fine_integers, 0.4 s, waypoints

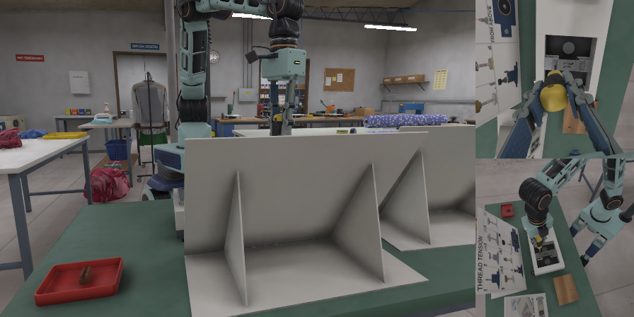R 513 -81 250, 0 -1 -100, -98 19 0, 30. Base. Camera 960 -654 318, -71 68 -20, 69 72 0
51294,-8136,24957,19906,-24233,72,3046,0,0,0

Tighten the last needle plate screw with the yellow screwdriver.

51657,-8094,24947,28919,-12139,12,130,-14,4,-1
